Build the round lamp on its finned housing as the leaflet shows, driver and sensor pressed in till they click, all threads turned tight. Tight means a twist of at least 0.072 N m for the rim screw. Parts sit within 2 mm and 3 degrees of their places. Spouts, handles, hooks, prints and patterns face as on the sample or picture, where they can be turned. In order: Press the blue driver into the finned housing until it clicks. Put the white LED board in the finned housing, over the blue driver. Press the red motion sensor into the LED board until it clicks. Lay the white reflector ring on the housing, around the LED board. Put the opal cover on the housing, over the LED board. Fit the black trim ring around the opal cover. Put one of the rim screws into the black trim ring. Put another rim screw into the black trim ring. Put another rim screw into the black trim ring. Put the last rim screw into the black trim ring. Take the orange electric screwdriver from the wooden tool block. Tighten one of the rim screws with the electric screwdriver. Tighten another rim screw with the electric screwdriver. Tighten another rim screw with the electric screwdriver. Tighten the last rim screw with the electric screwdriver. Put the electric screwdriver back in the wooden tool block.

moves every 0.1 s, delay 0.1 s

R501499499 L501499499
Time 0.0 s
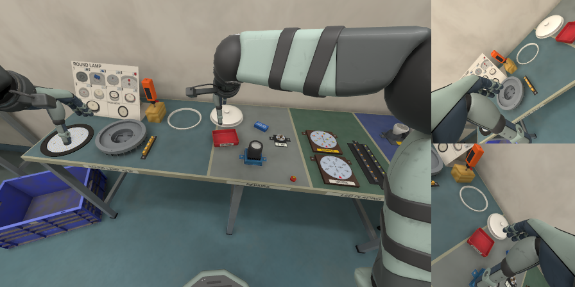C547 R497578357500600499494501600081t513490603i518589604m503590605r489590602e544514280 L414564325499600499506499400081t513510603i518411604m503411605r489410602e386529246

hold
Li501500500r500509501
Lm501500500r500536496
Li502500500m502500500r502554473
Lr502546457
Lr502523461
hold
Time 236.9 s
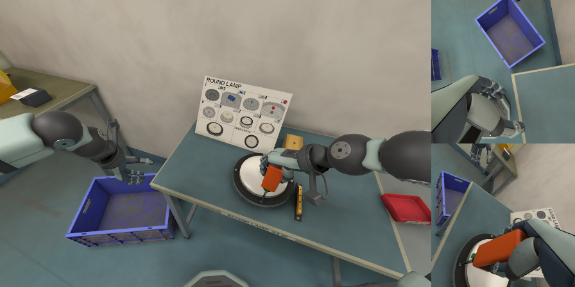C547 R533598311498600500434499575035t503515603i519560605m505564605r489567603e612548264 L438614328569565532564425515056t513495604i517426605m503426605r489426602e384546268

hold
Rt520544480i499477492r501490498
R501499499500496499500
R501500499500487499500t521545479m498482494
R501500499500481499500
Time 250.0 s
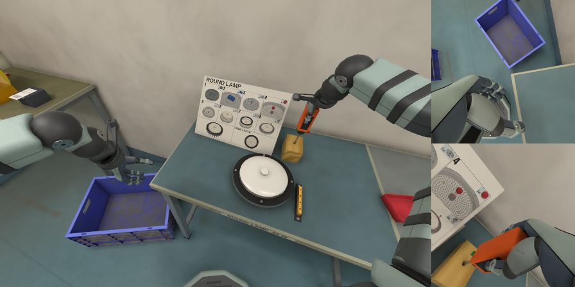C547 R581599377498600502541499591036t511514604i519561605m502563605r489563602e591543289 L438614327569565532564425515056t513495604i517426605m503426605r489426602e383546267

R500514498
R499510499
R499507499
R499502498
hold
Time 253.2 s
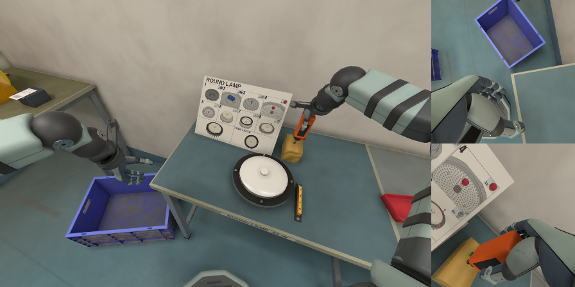C547 R581603377498600502541499591064t512501604i518578605m503578605r489579602e592545289 L438614327569565532564425515056t513495604i517426605m503426605r489426602e383546267

R500464498
R500464495t500499500i500501500m500501500r500501500
R501472482t500495500i500505500m500505500r500504500
R502483467t500492500i500508500m500508500r500508500e514487477
R504492456t500490499i500508499m500511500r500510500e520486467
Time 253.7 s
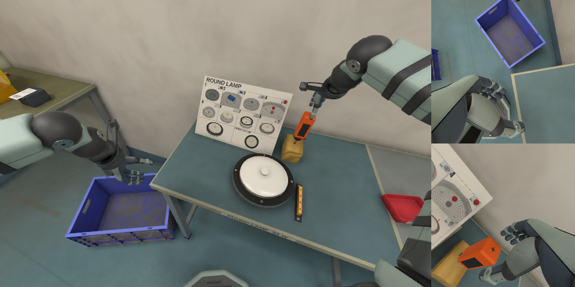C547 R581587372499600502541499591070t512498604i518581605m503580605r489581602e590537285 L438614327569565532564425515056t513495604i517426605m503426605r489426602e384546267

R504498452i500506499e522490465
R503500456i500503499
R502500463
R501500474
R500500483
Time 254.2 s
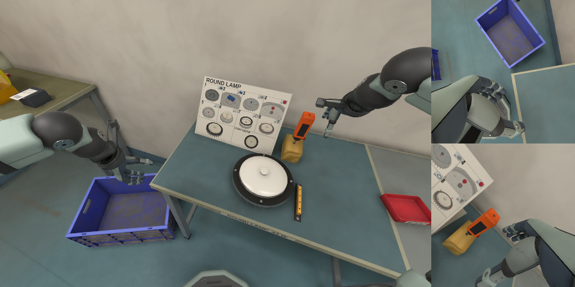C547 R583586350499600502541498591081t512490603i518589604m503590605r489590602e602535269 L438614328569565532564425515056t513495604i517426605m503426605r489426602e383546268

R500500491
hold
hold
hold
hold
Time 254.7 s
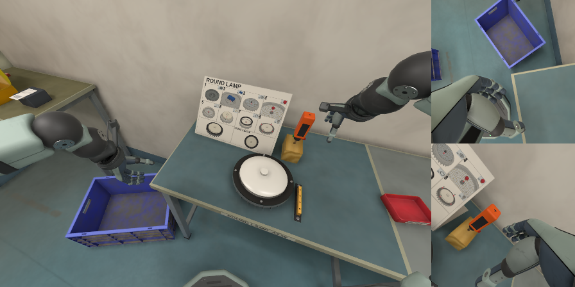C547 R583586347499600502541499591081t512490603i518589604m503590605r489590602e604535266 L438614328569565532564425515056t513495604i517426605m503426605r489426602e383546268

hold
hold
hold
hold
hold
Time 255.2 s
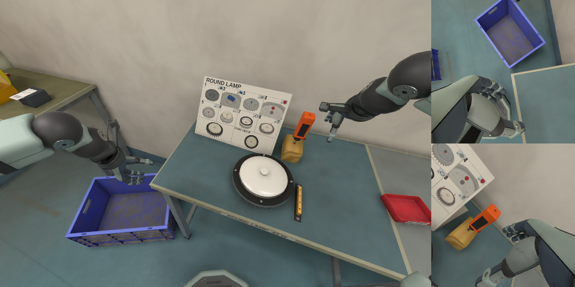C547 R583586347499600502541499591081t512490603i518589604m503590605r489590602e604535266 L438614328569565532564425515056t513495604i517426605m503426605r489426602e383546268

done
